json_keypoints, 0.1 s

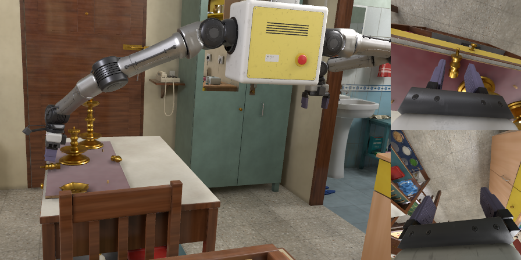R 260 -365 288, 0 0 -100, 0 -100 0, 94. L 243 799 68, -3 18 -98, 99 13 0, 42. Base. Camera -1295 629 560, 94 -26 -23, -25 -97 6
{"right": {"points": [260.2, -364.9, 408.2, 260.1, -307.9, 288.2, 260.3, -421.9, 288.2]}, "left": {"points": [246.0, 777.8, 186.2, 273.6, 803.2, 68.0, 212.1, 795.0, 68.2]}, "base": [0.0, 0.0, 0.000]}

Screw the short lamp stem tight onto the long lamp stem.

{"right": {"points": [260.3, -365.2, 408.4, 260.1, -308.3, 288.3, 260.3, -422.3, 288.4]}, "left": {"points": [245.0, 779.1, 166.2, 273.8, 804.0, 48.3, 212.2, 796.3, 47.9]}, "base": [-0.1, 0.0, 0.000]}
